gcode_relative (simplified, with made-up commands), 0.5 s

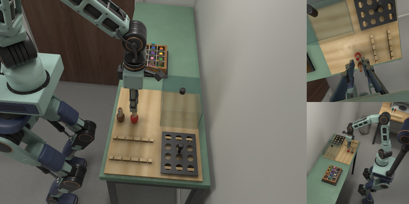R 433 -75 116, 0 1 -100, -1 -100 -1, 27. Camera 482 -634 779, 2 65 -76, 100 5 7

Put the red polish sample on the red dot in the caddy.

G91 G1 X0.1 Y-0.4 Z-3.9 A0.0 B-0.1 C0.5 S27.4
